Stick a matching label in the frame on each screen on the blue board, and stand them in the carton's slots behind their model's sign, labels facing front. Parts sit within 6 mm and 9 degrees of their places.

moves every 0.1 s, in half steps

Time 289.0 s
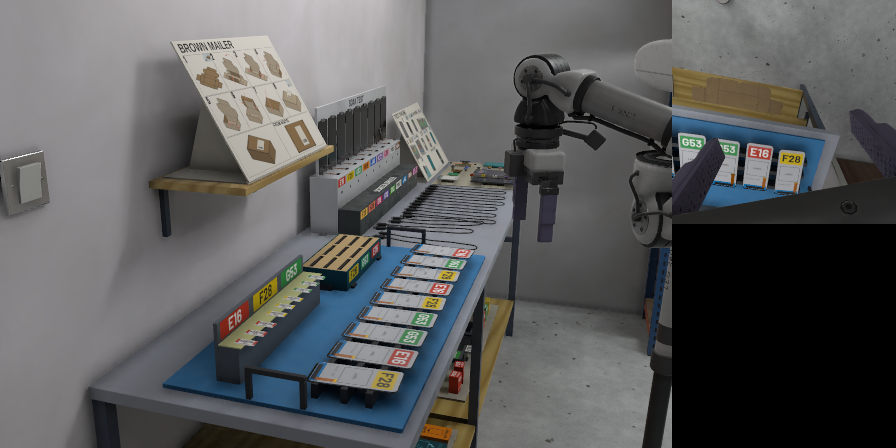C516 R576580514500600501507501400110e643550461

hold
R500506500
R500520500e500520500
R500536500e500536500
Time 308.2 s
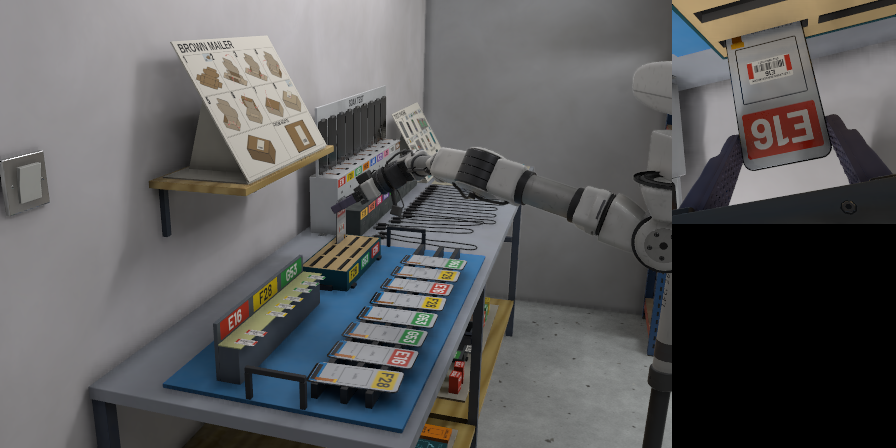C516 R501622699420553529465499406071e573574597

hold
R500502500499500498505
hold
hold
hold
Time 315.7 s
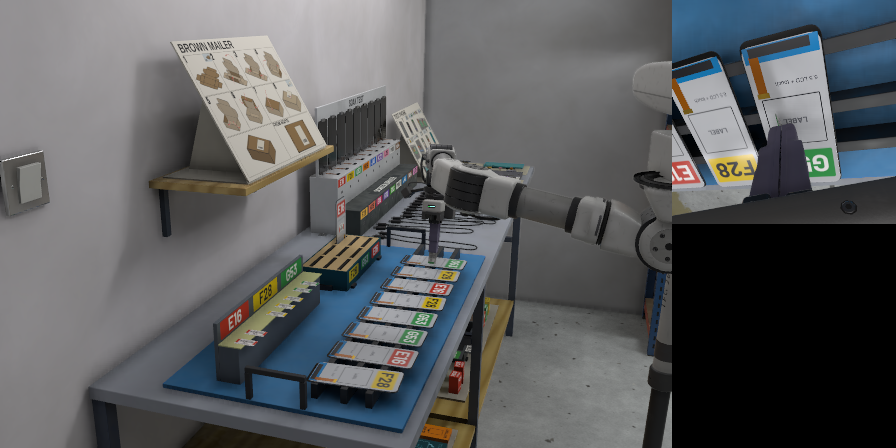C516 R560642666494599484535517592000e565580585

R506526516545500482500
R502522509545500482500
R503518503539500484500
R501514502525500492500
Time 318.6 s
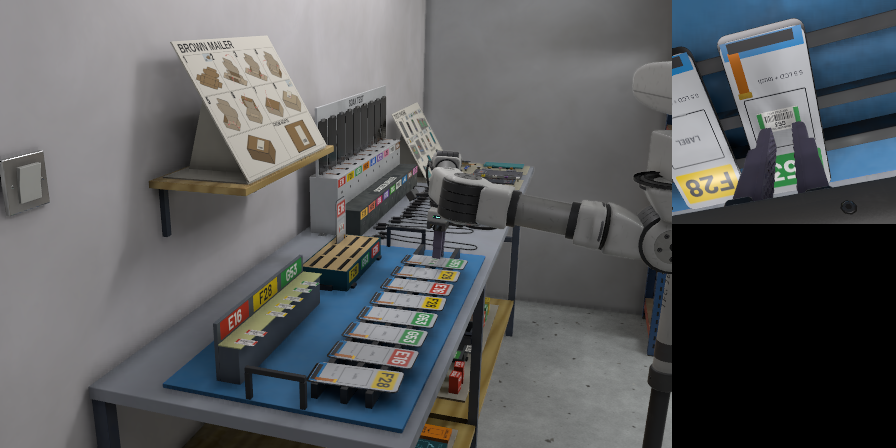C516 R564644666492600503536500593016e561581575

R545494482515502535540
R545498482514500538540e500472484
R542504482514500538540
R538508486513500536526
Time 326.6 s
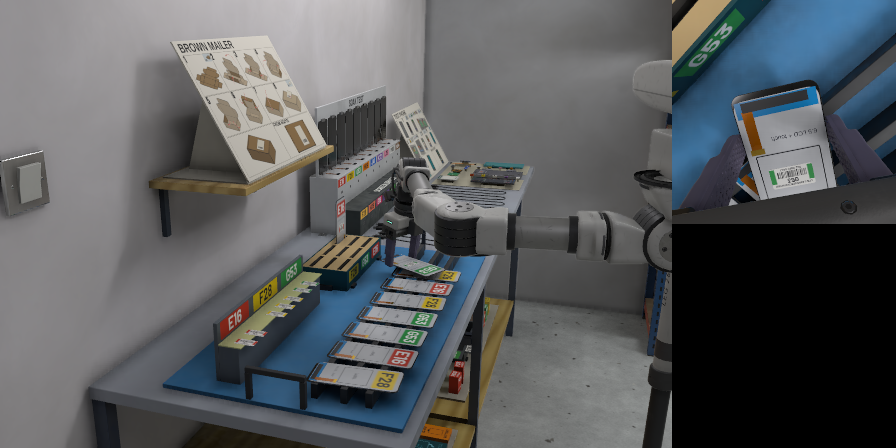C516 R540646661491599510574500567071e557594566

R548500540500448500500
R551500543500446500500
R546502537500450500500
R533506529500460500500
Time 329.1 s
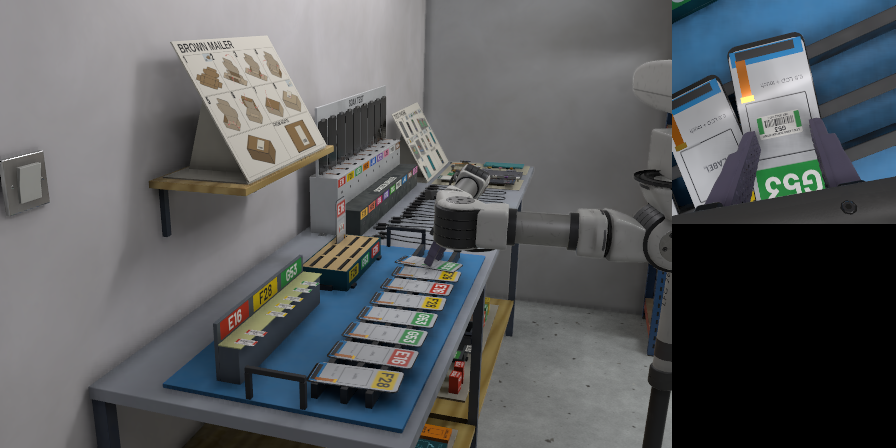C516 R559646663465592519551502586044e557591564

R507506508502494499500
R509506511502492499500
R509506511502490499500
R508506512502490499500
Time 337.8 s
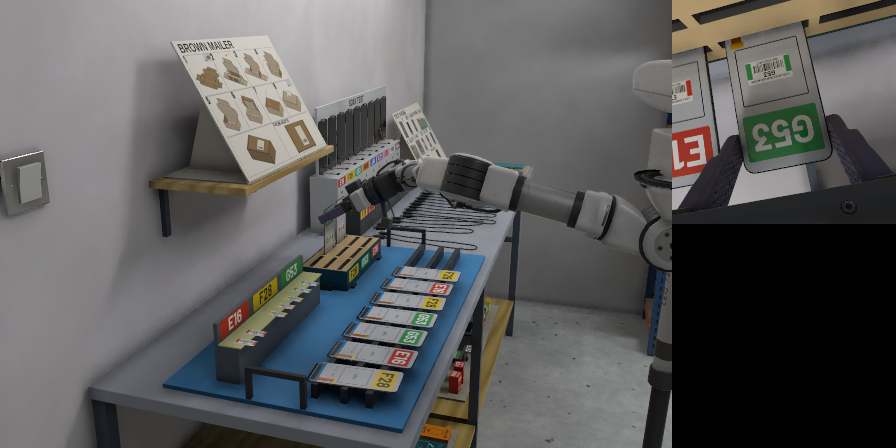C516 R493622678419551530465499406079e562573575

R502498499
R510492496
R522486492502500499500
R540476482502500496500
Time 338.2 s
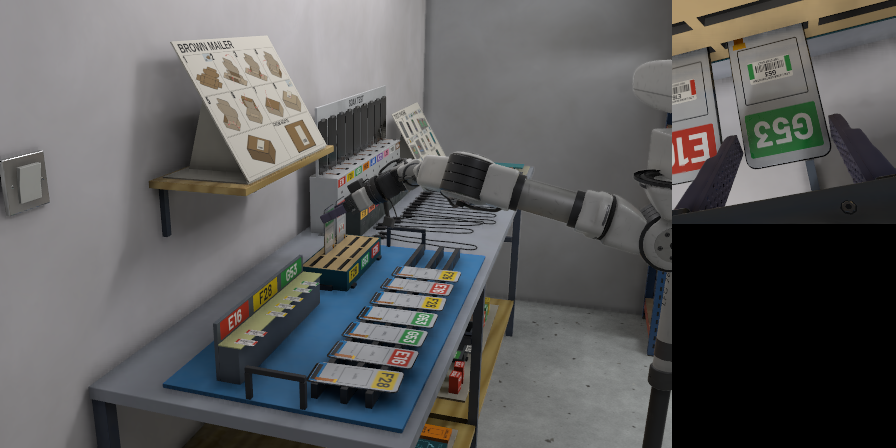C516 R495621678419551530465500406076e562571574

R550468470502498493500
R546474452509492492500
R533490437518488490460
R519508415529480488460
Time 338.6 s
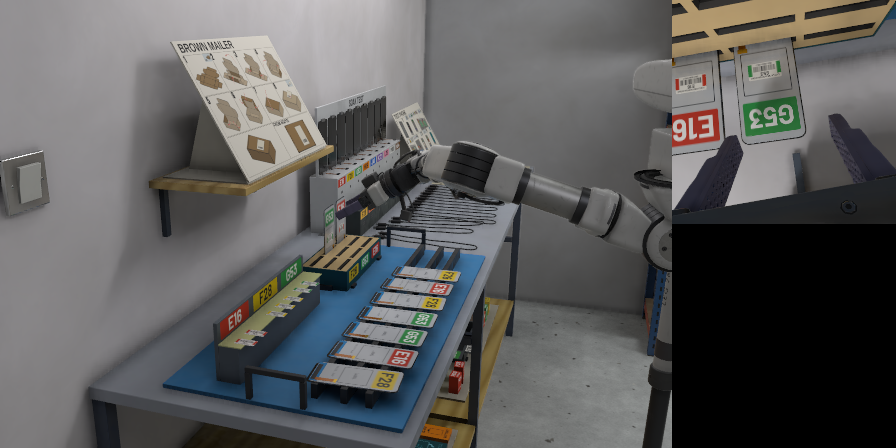C516 R504616669421553530469508405076e561565563

R510516396539474484460
R506520381547470483500e483528377
R503522375549468484500
R499522374549468484460
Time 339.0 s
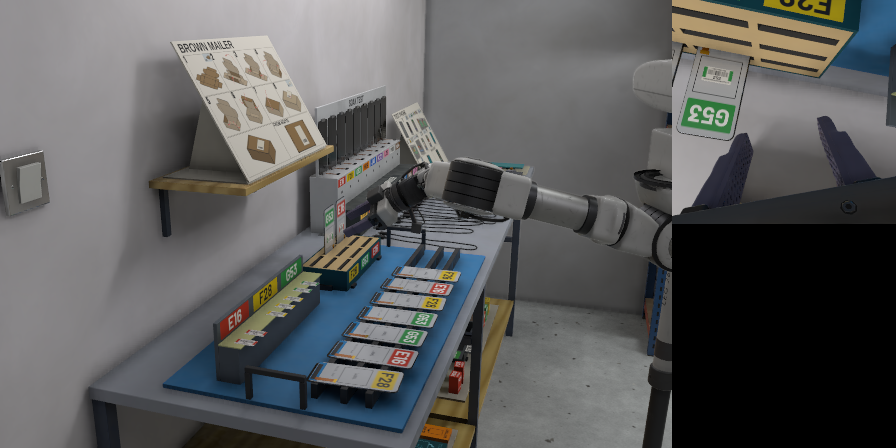C516 R506619646421553530491539408050e558569540

R496522374549468484474
R491522373548470482500
R483524374548470482500
R475524376547470483500
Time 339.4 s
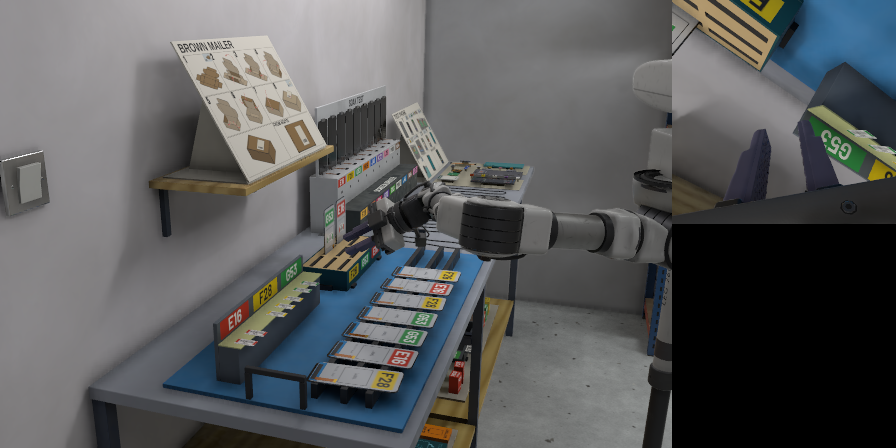C516 R505623621420552531515567428024e562580514

R467524380545470485500
R462524382545470485500
R457524384544472486500
R455522391541474486500
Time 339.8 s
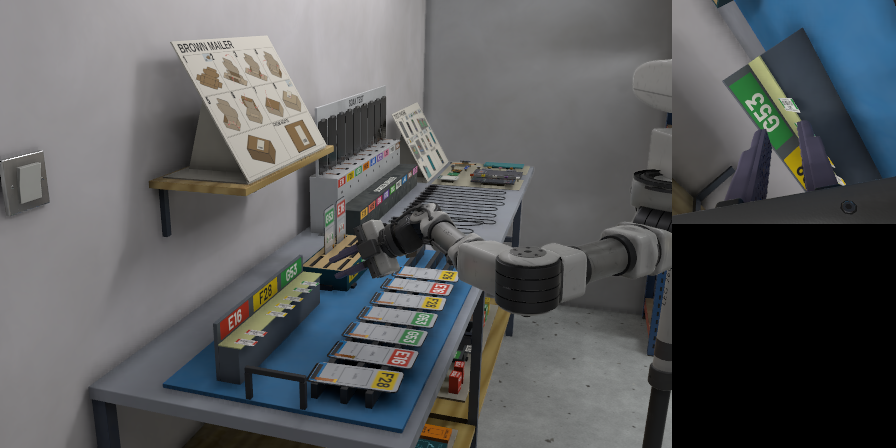C516 R499627600420551531534582454024e572594493

R454524402536476487500
R454526429528482489500
R451526455520488493500
R459522483510494496500
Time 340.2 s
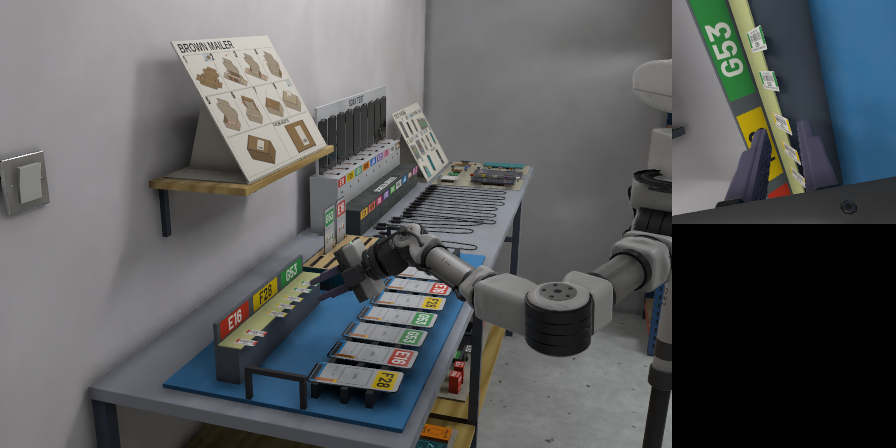C516 R488633582419550531547586481024e580604485

R470518499
R485510505
R494504502
hold
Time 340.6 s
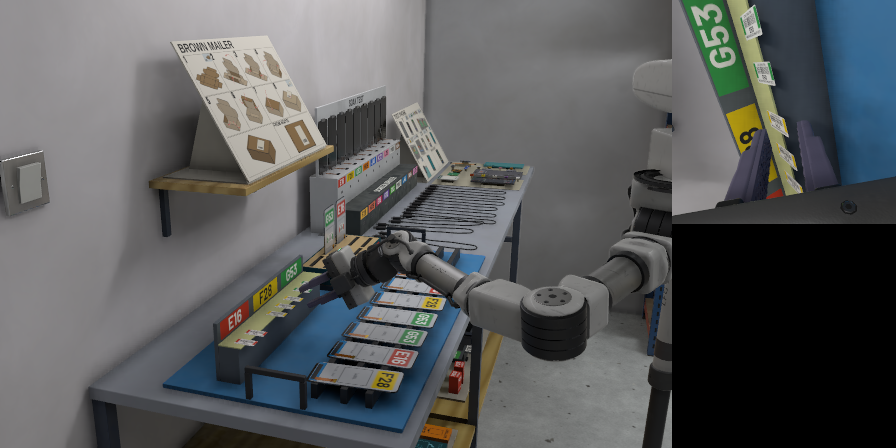C516 R484635581419550531547586483024e579606486

hold
R491504505
R482506507
R478508508
R480508507500498500476
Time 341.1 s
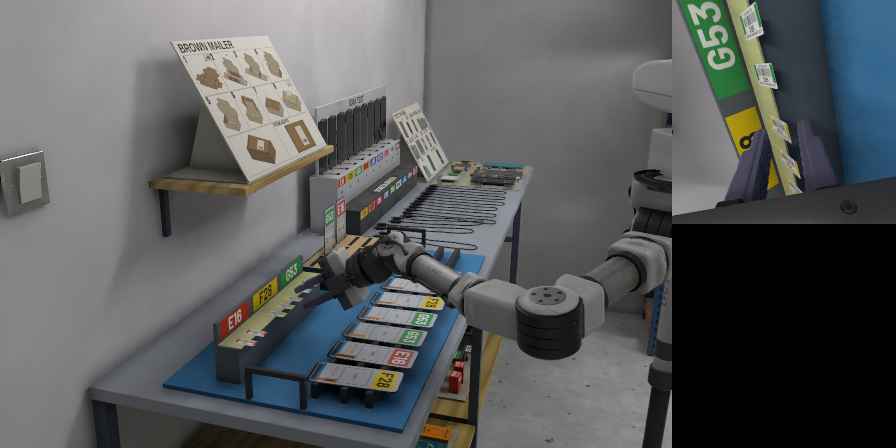C516 R482636583419550531547586483024e577606488

R487504506
hold
hold
hold
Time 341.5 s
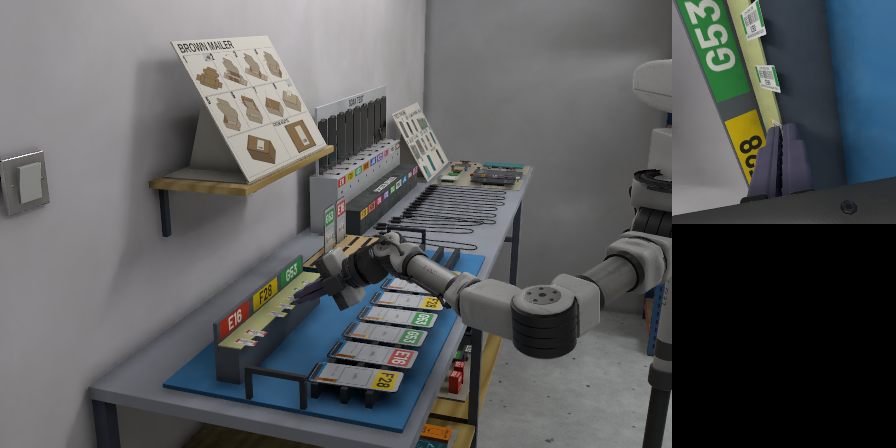C516 R480637583419550530547586483000e576607490

R499502498
R500500500
R497492500
R496482501
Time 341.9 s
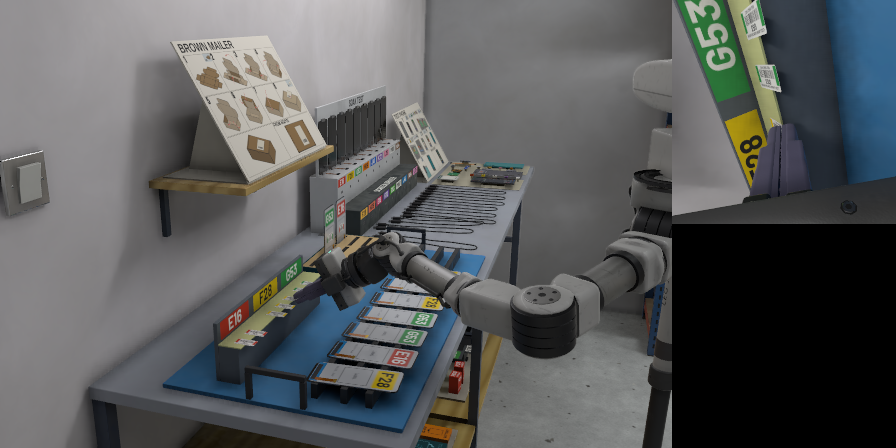C516 R480636583419550530547586483000e576606490

R498472501500500497500
R504466499498498494500
R522468494495496485500
R540472494493492474500
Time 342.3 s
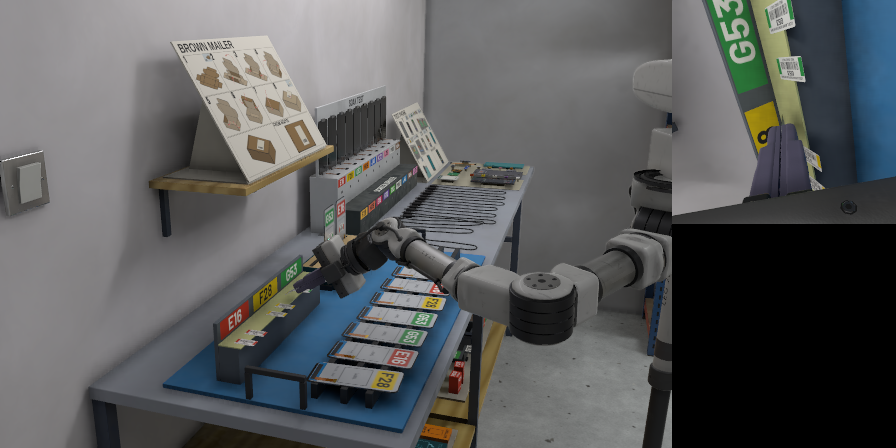C516 R480631583420553529550585483000e575600490

R560480509493482464500
R574488534493472458500
R584500560495464457500
R588504577496458456500
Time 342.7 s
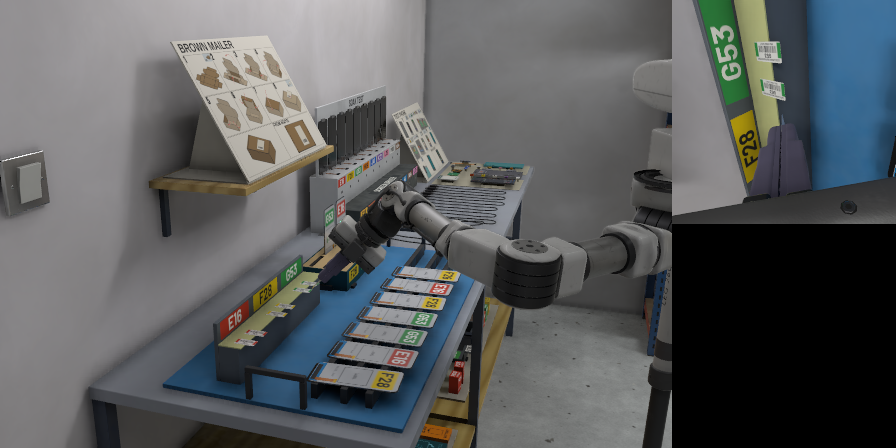C516 R495628588435575513575566490000e569589498

R592508587499452459500
R594508590501446462500
R594510590504442468500
R596508592505440475500e473464621
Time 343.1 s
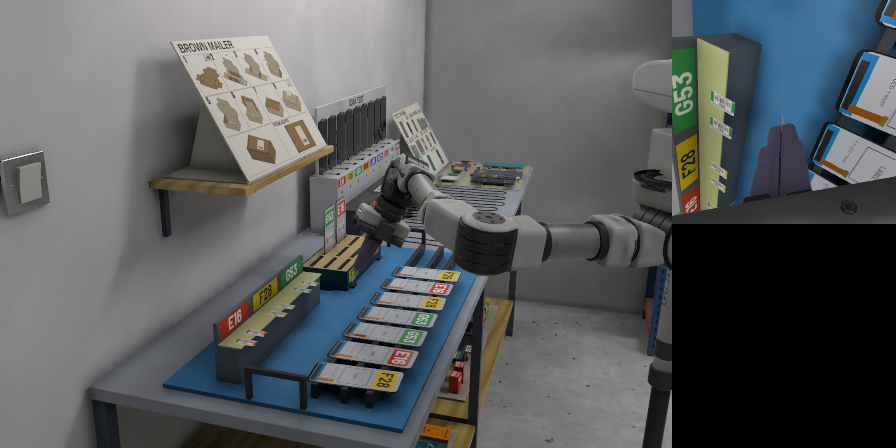C516 R513629606457590493588543521000e558586522

R596508592506438479500e486438615
R594506590507434483500e498428613
R594508590508432488500e506438611
R594508590509432489500e510462606
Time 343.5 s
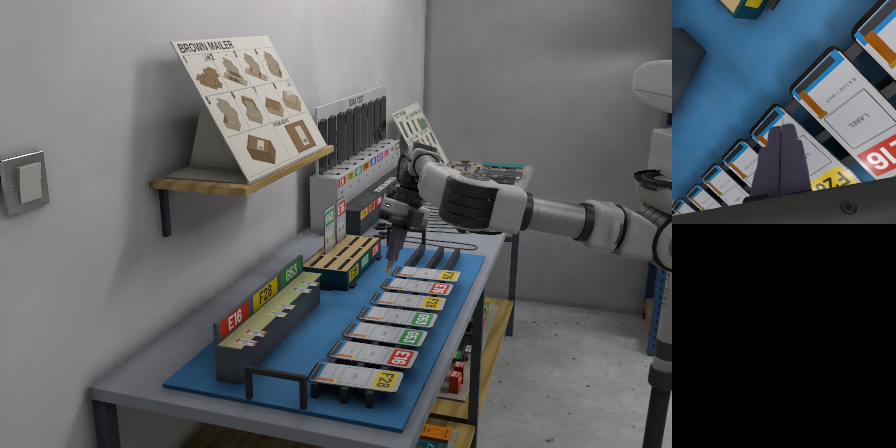C516 R533631624474595481574532560000e557573545

R589508587508434491500
R581510578506440492500
R564518561505448493500e510506566
R548526543505458496500e511494546
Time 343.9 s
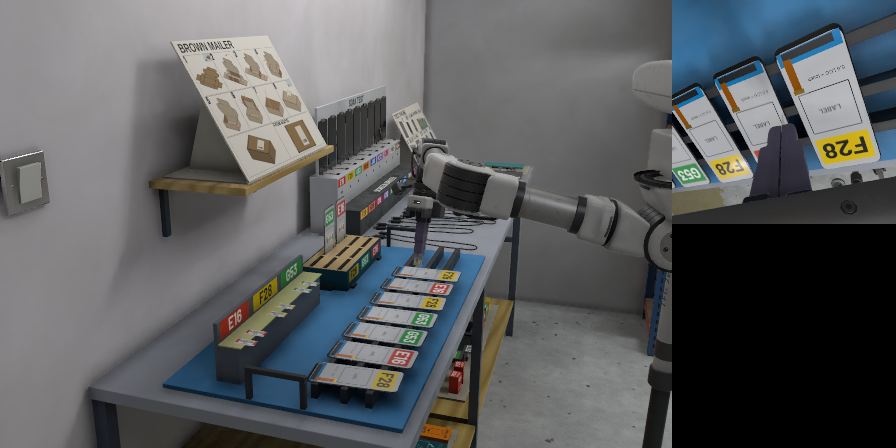C516 R549634640488597477544526586000e559573563

R525528523503470497500e507496526
R511526509502482499500
R501516502
hold
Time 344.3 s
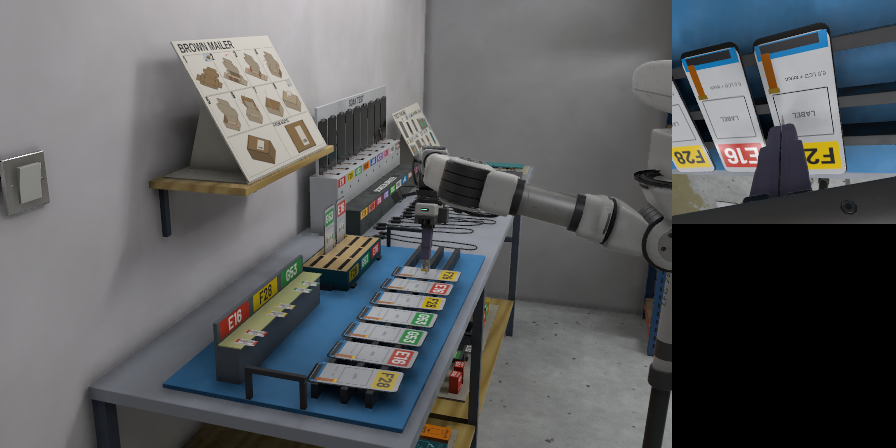C516 R552638643493597476530525592000e560573567

hold
R500508500
R500518503504500499500
R501522510513500497500
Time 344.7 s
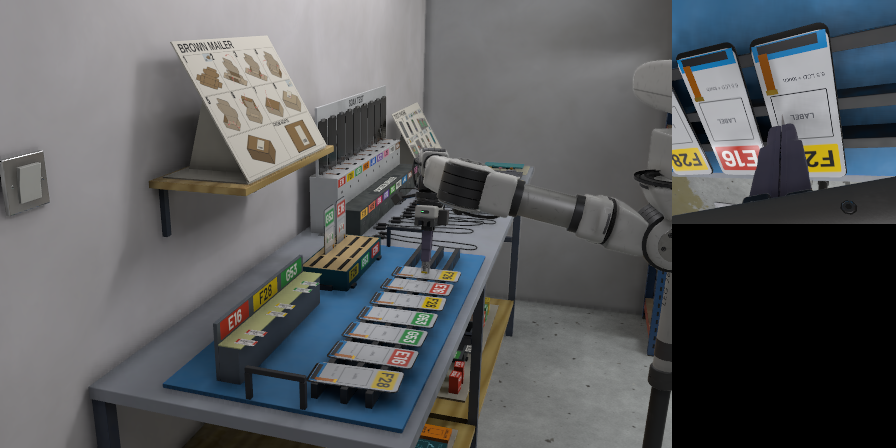C516 R553640643493597477530524592000e559574567

R504518517523500493500
R504522517535500488500
R505526515545500485500
R502522509547500483500
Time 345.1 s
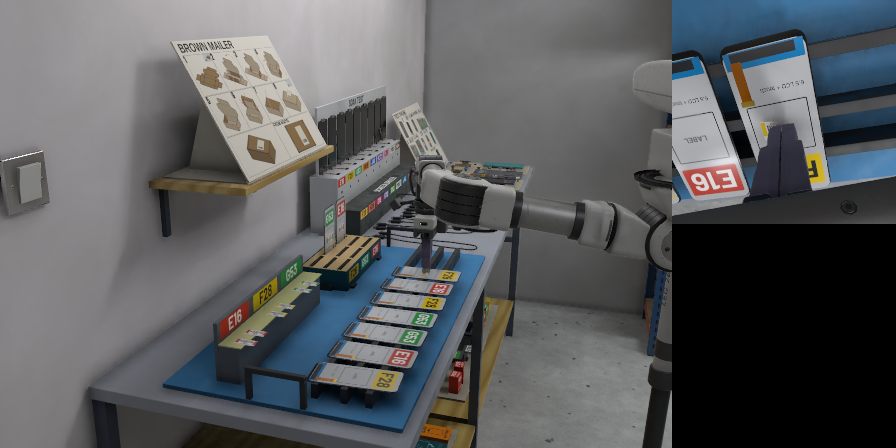C516 R554645647500600500531500595000e557580557

R501516504541500486500
R500514503525500492500
R501514502513500497516
hold
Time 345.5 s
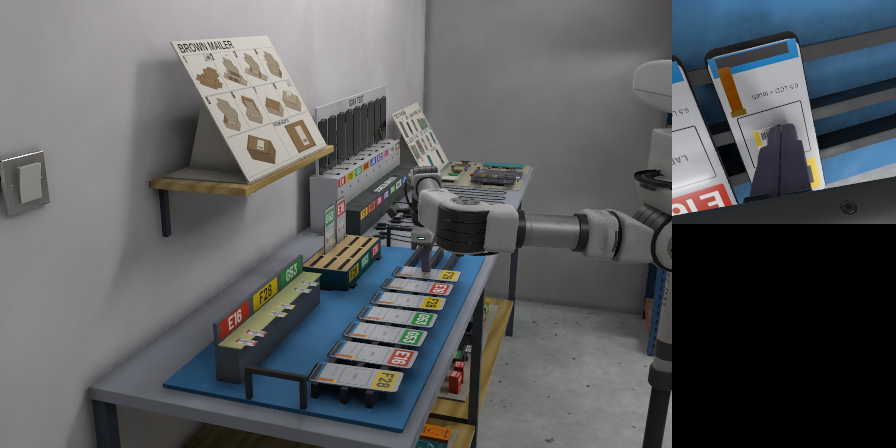C516 R554646648507598520530479593000e555587546

R503510503
R502508506
R504506507
R502506509
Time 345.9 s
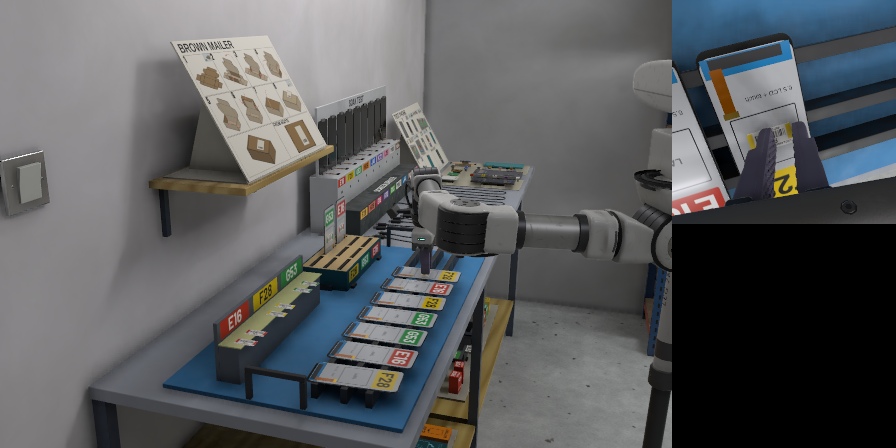C516 R554647649507598521530478593016e555587546

R502504509497500500500
R501500504491500502500
R500494497485500505500
R498494489477500507500
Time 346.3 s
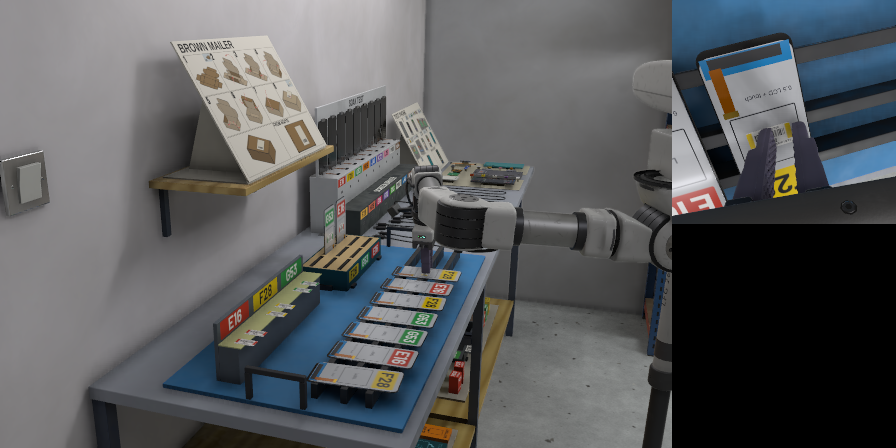C516 R555647649506599516530483594016e555585550

R496500480471500509500
R496510483478500508500
R496516490488500505500
hold
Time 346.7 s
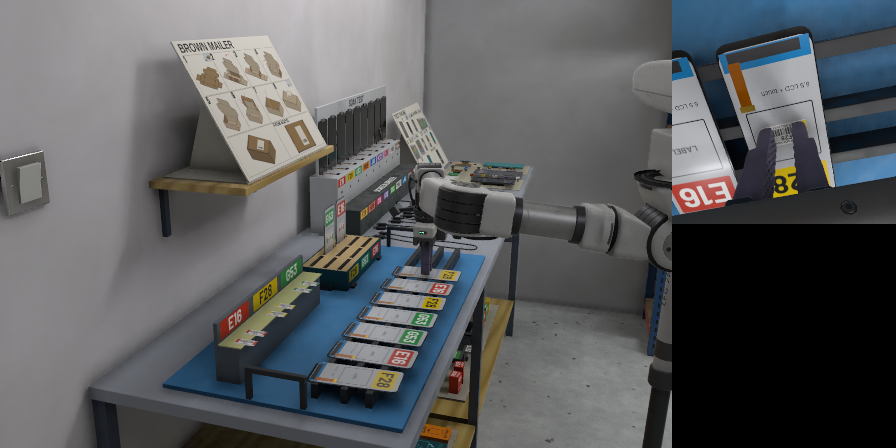C516 R554648646501600501531498595016e556581555

hold
R500498500
R502488499
R506482498501500504500
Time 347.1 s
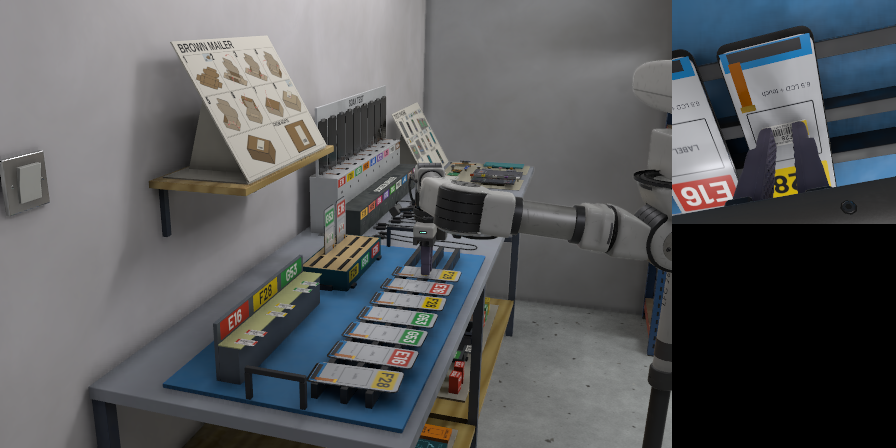C516 R554647646501600501531499595016e556581555

R516482494503500513540
R530486492507500523540
R542488487511500531540
R548492485512500535540
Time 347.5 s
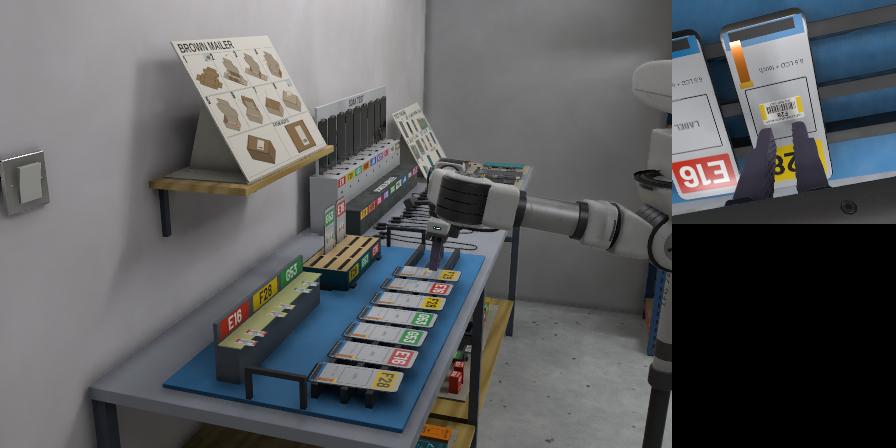C516 R559644645486599505531499595016e557575552

R547498483513500539540
R541504486513500539540e507472502
R536506487512500538535e506480513
R528506492508500528500
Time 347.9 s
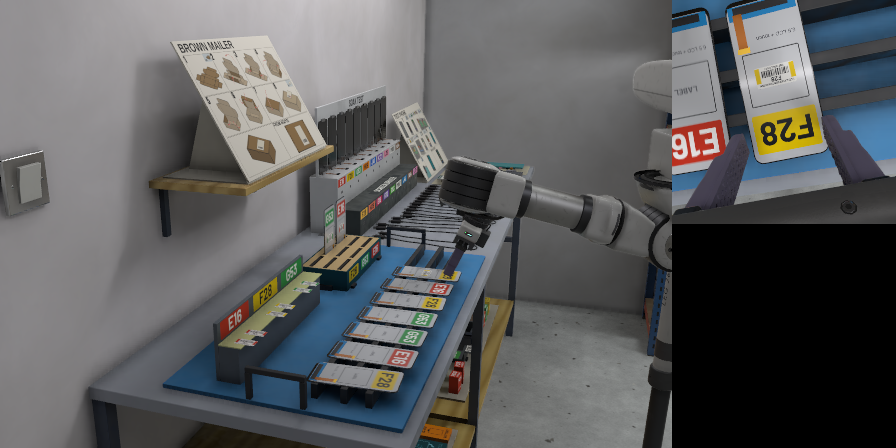C516 R568644641461591514531499595072e558569552

R517502496506500516500
R509502498504500507500
hold
hold
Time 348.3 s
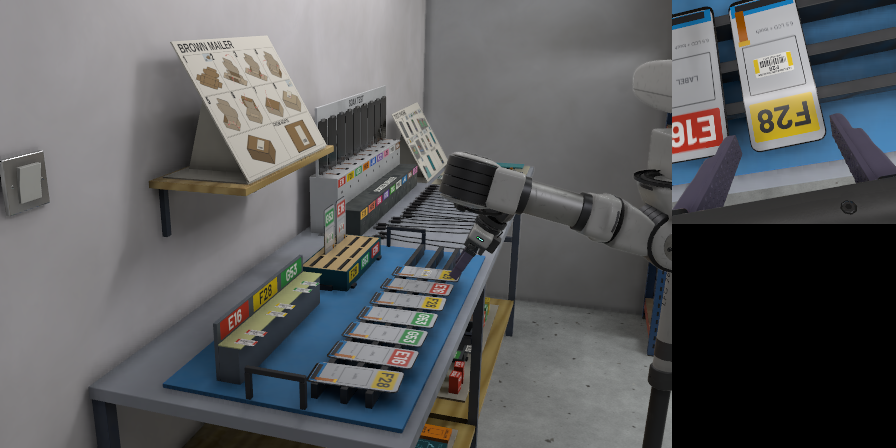C516 R571644641453587517531499595078e559568553

hold
R495508504
R491514505497500500500
R490520506
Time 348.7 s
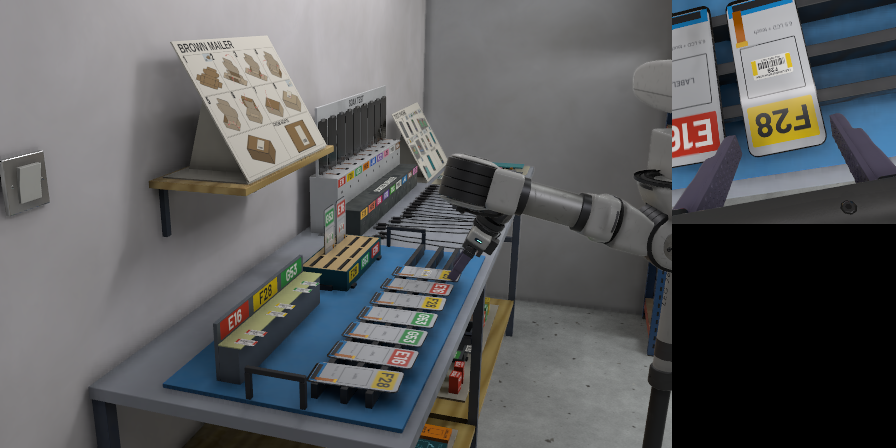C516 R569646642454587516531500595078e558569554

R488520505
R490520504
R490516504500500500490
R496510501
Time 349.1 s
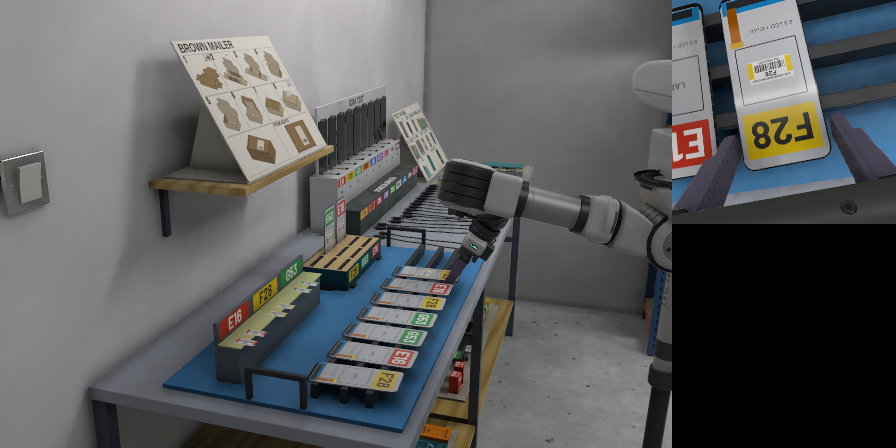C516 R567650642454587515531500595078e558571555

hold
R500500500
R500498500
R500488500
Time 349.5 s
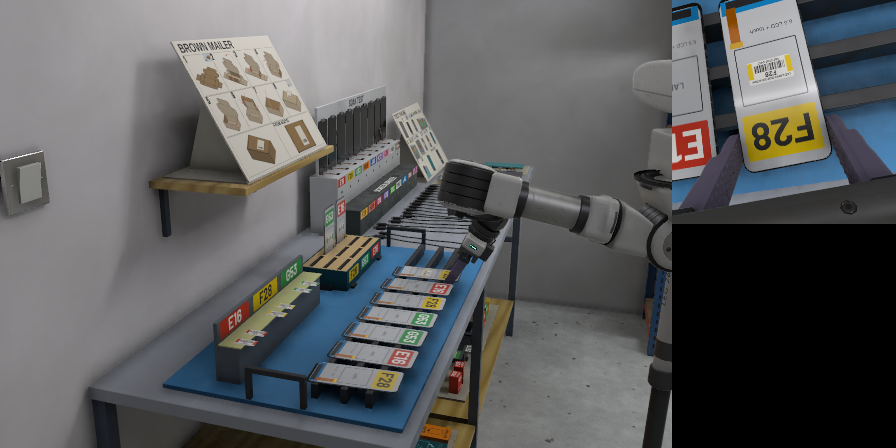C516 R567650642454587515531500595071e558571555

R500474500498504501496
R497454500493508504500
R493438501485514505500
R486434502474526509500e511466506
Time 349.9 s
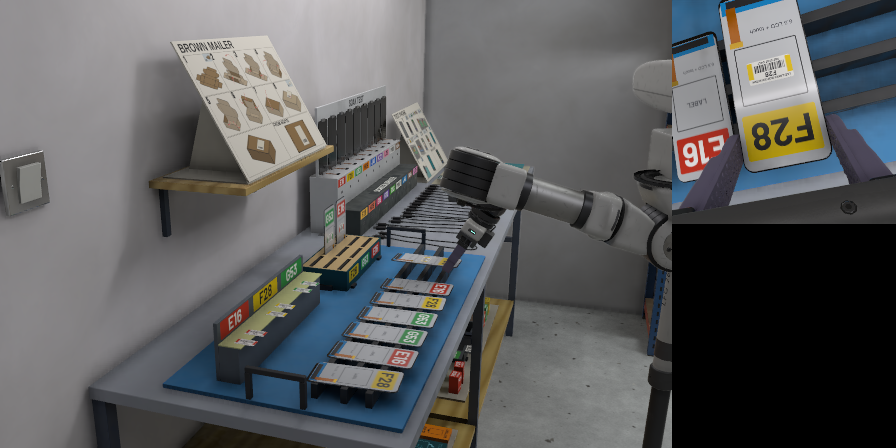C516 R566640642453587513538507592071e559566555

R476438503464538513500e508478509
R469444503455548515500e506490516
R466446503451552516500e506490519
R464448505449554518500e511476522
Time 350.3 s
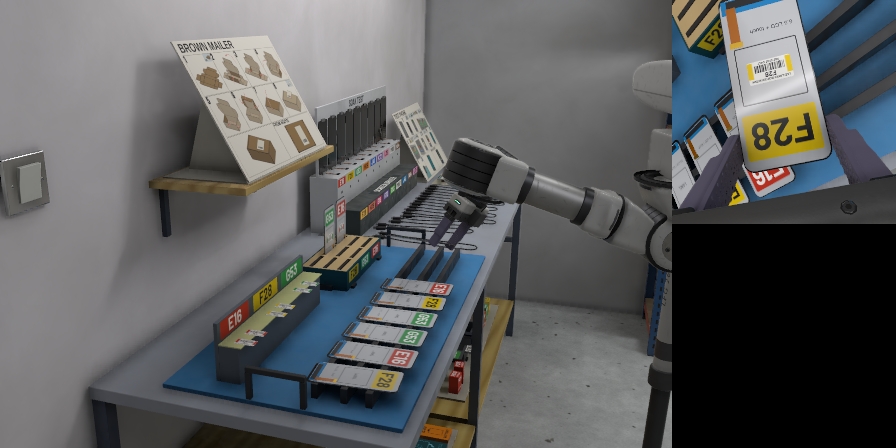C516 R560628643446584503564539567071e561563557

R461450504448554519500e516466521
R459452504448556519500e509482513
R454454505449556518500e508486509
R447456506449554518500e504492505
